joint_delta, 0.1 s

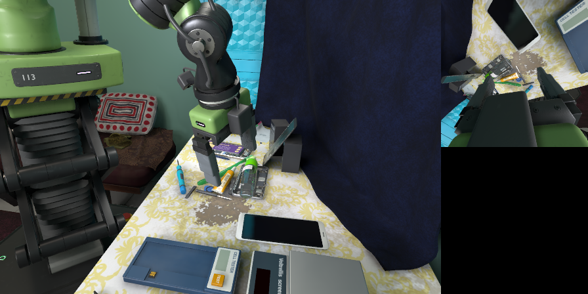R joints -23 73 -16 63 -42 36 30, 486 254 115, -9 28 -95, 26 -92 -30, 94. Torso joints 145. Camera 879 -31 363, -76 50 -42, 55 84 1

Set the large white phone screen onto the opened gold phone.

R460532411475490400408500
